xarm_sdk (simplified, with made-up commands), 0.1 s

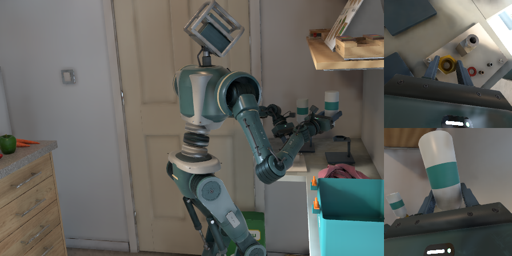R 494 -244 259, 95 18 25, 19 -98 0, 55. L 458 -20 58, 6 -64 -77, -99 -10 1, 39. Base. Camera -775 -1599 675, 40 89 -24, 90 -42 -6
right.set_servo_cartesian([494.0, -243.8, 259.3, -0.5, -75.4, -168.7])
right.set_gripper_position(428)
left.set_servo_cartesian([457.8, -19.5, 57.8, 179.4, -39.9, -83.6])
left.set_gripper_position(304)
base.move(0.0, 0.0, 0.0)

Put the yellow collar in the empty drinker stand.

right.set_servo_cartesian([493.8, -244.1, 259.6, -0.5, -75.4, -168.7])
right.set_gripper_position(401)
left.set_servo_cartesian([478.8, -36.7, 90.3, 179.4, -39.9, -76.1])
left.set_gripper_position(276)
base.move(-0.1, 0.0, 0.0)
